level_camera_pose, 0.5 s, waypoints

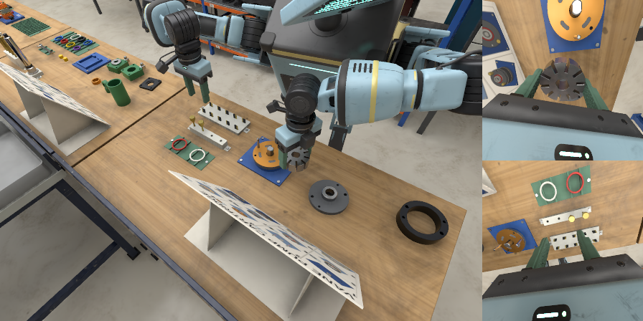R -167 502 679, 0 100 0, -77 0 63, 54. L 110 575 472, 1 100 -1, 85 0 53, 76. Base. Camera 1522, -5 77 63, 100 7 0
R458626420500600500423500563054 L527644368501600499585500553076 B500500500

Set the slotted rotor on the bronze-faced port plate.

R458625420500600500423500563054 L513646390501600499596500528066
